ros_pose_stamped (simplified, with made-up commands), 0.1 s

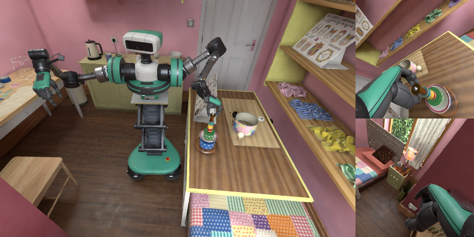R 417 -411 1208, 0 17 -99, 100 10 1, 39, tips 15 10 125, 15 83 126, 6 44 74, -10 40 66, -21 39 59. L 356 421 1078, -1 1 -100, 13 -99 -1, 27, tips 15 -26 125, 24 -68 126, 7 -69 126, -10 -40 66, -21 -39 60. Base. Camera 1147 172 1705, -77 4 -64, 2 100 3
right_pose: {position: {x: 0.4169, y: -0.4106, z: 1.2083}, orientation: {x: -0.670, y: -0.738, z: -0.061, w: 0.057}}
right_gripper: {position: 0.0387}
right_thumb: {thumb_x: 0.0153, thumb_y: 0.0099, thumb_z: 0.1246}
right_index: {index_x: 0.0148, index_y: 0.0835, index_z: 0.1256}
right_middle: {middle_x: 0.0064, middle_y: 0.0438, middle_z: 0.0742}
right_ring: {ring_x: -0.0098, ring_y: 0.0398, ring_z: 0.0660}
right_little: {little_x: -0.0212, little_y: 0.0392, little_z: 0.0594}
left_pose: {position: {x: 0.3557, y: 0.4205, z: 1.0776}, orientation: {x: -0.998, y: -0.064, z: 0.003, w: 0.005}}
left_gripper: {position: 0.0273}
left_thumb: {thumb_x: 0.0151, thumb_y: -0.0264, thumb_z: 0.1247}
left_index: {index_x: 0.0240, index_y: -0.0680, index_z: 0.1258}
left_middle: {middle_x: 0.0065, middle_y: -0.0692, middle_z: 0.1261}
left_ring: {ring_x: -0.0098, ring_y: -0.0400, ring_z: 0.0662}
left_little: {little_x: -0.0215, little_y: -0.0389, little_z: 0.0595}
base: {forward: 0.0000, left: 0.0000, turn_left: 0.000}

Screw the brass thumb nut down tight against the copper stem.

right_pose: {position: {x: 0.4166, y: -0.4107, z: 1.2085}, orientation: {x: -0.670, y: -0.738, z: -0.061, w: 0.057}}
right_gripper: {position: 0.0388}
right_thumb: {thumb_x: 0.0153, thumb_y: 0.0097, thumb_z: 0.1246}
right_index: {index_x: 0.0148, index_y: 0.0840, index_z: 0.1256}
right_middle: {middle_x: 0.0064, middle_y: 0.0438, middle_z: 0.0743}
right_ring: {ring_x: -0.0098, ring_y: 0.0398, ring_z: 0.0662}
right_little: {little_x: -0.0207, little_y: 0.0391, little_z: 0.0590}
left_pose: {position: {x: 0.3549, y: 0.4209, z: 1.0773}, orientation: {x: -1.000, y: 0.027, z: 0.005, w: 0.002}}
left_gripper: {position: 0.0118}
left_thumb: {thumb_x: 0.0152, thumb_y: -0.0294, thumb_z: 0.1237}
left_index: {index_x: 0.0240, index_y: -0.0650, index_z: 0.1248}
left_middle: {middle_x: 0.0065, middle_y: -0.0662, middle_z: 0.1251}
left_little: {little_x: -0.0213, little_y: -0.0388, little_z: 0.0596}
